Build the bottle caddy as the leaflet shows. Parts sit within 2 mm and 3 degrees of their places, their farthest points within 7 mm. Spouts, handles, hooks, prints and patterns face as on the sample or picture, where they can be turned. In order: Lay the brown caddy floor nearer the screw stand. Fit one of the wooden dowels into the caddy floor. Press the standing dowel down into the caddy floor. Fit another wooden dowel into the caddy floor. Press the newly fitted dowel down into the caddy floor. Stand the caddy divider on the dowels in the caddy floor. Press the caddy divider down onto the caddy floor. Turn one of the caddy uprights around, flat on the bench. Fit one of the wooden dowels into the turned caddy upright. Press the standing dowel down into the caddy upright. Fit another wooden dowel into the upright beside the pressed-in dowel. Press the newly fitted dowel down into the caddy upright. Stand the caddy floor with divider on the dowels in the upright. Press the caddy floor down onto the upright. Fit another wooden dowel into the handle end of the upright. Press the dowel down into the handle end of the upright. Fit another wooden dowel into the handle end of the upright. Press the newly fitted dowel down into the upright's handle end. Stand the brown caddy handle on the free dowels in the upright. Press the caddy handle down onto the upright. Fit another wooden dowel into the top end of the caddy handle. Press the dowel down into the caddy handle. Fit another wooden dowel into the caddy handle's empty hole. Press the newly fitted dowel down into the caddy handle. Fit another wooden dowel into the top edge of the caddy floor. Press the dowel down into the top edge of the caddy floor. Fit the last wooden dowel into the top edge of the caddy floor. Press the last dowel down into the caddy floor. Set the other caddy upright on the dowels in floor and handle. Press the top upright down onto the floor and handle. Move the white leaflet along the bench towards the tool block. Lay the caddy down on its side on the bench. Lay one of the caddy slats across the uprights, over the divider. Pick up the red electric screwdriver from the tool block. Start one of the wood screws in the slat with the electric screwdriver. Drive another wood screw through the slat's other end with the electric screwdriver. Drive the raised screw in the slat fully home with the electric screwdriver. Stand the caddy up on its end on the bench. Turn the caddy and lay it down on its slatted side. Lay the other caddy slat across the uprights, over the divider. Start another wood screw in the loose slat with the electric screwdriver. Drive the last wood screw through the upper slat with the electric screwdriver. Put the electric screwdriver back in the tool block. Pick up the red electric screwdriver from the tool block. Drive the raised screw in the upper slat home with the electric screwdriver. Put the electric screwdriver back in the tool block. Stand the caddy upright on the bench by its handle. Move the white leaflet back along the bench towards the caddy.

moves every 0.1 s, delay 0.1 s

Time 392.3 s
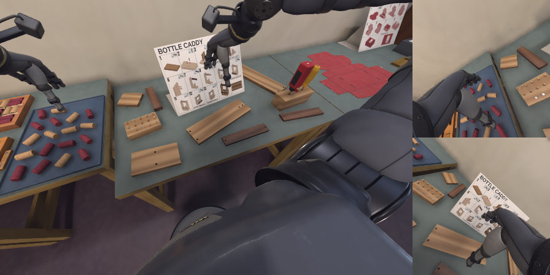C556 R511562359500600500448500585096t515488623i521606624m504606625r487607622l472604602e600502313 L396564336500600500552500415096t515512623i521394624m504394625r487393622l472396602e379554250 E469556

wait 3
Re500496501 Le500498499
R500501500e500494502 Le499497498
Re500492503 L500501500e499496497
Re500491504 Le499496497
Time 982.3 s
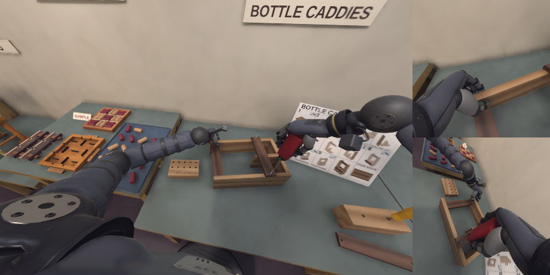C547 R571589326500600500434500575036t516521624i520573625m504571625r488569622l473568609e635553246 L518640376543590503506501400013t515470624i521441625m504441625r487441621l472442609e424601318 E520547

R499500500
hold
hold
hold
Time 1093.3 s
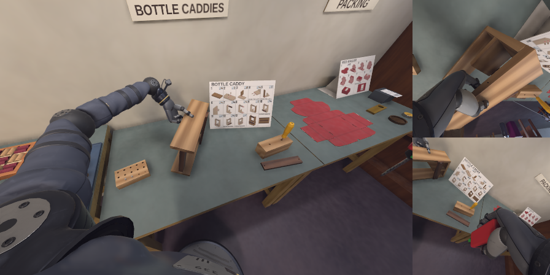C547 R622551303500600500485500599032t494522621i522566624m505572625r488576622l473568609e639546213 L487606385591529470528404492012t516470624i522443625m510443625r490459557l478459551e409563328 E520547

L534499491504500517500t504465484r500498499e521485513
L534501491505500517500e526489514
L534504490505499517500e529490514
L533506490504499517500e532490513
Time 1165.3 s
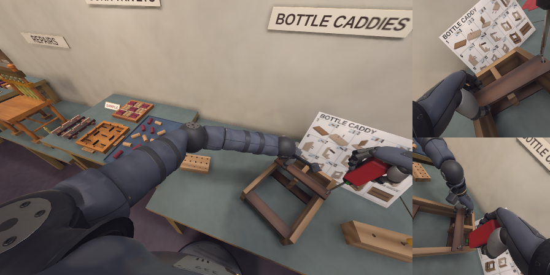C547 R617591305501599512478489597032t494522621i522565623m506572624r488574622l473568609e637551198 L596635339512599497420508440040t515482624i521427626m504427626r487426622l473431609e491576326 E520547

hold
hold
R500506500
Rt517533492m499488497r500496499
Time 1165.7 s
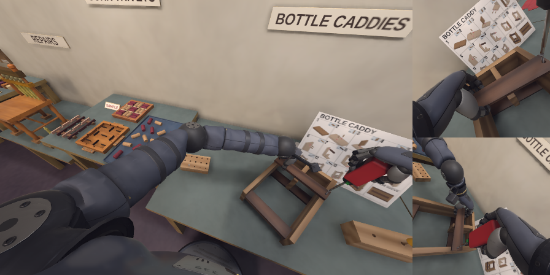C547 R617591305501599512478489597032t493522621i522565623m506572624r488574622l473568609e637551198 L596635339512599497420508440040t514482624i521427626m504427626r487426622l473431609e491576326 E520547

hold
hold
hold
hold
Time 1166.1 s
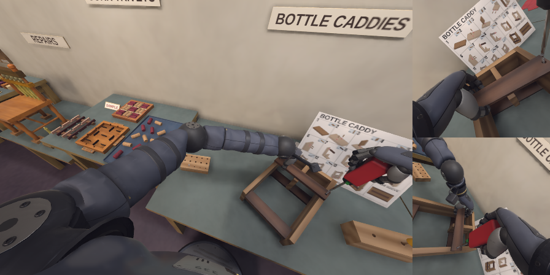C547 R617591305501599512478489597032t494522621i522565623m506573625r488574622l473568609e637551198 L596635339512599497420508440040t514482624i521427626m504427626r487426622l473431609e491576326 E520547

hold
hold
hold
hold
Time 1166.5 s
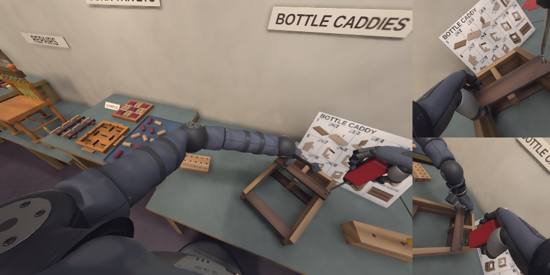C547 R617590305501599512478489597032t494522621i522565623m506573625r488574622l473568609e637551198 L596635339512599497420508440040t514482624i521427626m504427626r487426622l473431609e491576326 E520547

hold
hold
hold
hold
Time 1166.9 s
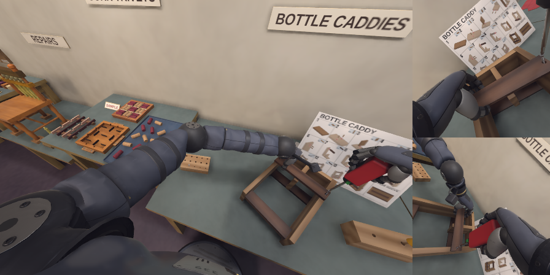C547 R617590305501599512478489597032t494522621i522565623m506573625r488574622l473568609e637551198 L596635339512599497420508440040t514482624i521427626m504427626r487426622l473431609e491576326 E520547

hold
hold
hold
hold
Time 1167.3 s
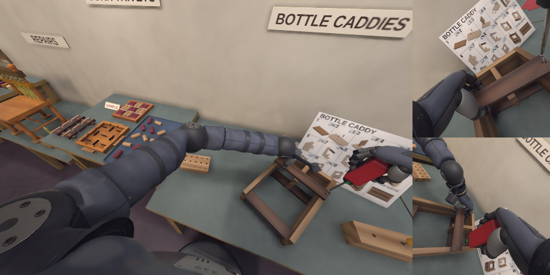C547 R617590305501599512478489597032t494522621i522565623m506573625r488574622l473568609e637551198 L596635339512599497420508440040t514482624i521427626m504427626r487426622l473431609e491576326 E520547

hold
hold
hold
hold
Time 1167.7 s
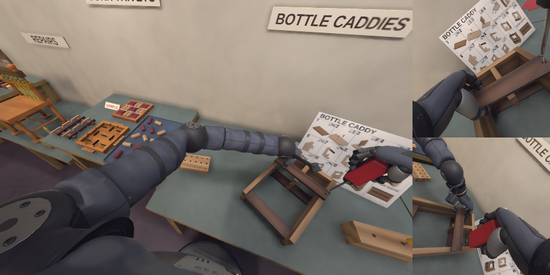C547 R617590305501599512478489597032t494522621i522565623m506573625r488574622l473568609e637551198 L596635339512599497420508440040t514482624i521427626m504427626r487426622l473431609e491576326 E520547

hold
hold
hold
Lt501481496m501507498
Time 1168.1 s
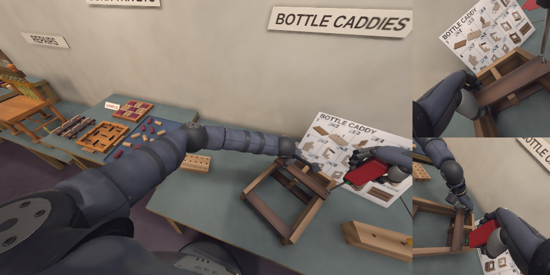C547 R617590305501599512478489597032t494522621i522565623m506573625r488574622l473568609e637551198 L596635339512599497420508440040t514482624i521427626m504427626r487426622l473431609e491576326 E520547

hold
hold
hold
hold
